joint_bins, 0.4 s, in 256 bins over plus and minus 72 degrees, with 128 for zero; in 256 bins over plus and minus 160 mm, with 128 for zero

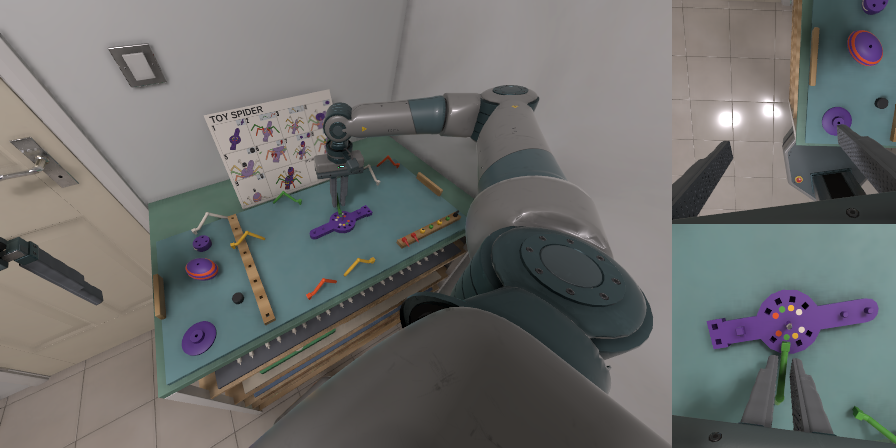R joints 86 66 -95 111 -95 83 -108, 535 -402 861, 0 0 -100, 44 90 0, 16. L joints 96 47 -77 125 103 -102 80, 476 214 1033, 0 0 -100, 0 -100 0, 128. Torso joints 665. Base. Head -39 49. Camera 116 -50 1386, 51 -41 -76, -63 -78 0

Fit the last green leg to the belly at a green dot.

135 119 127 120 134 131 178 54 129 128 128 128 129 128 128 255 125 128 128 128 128 128
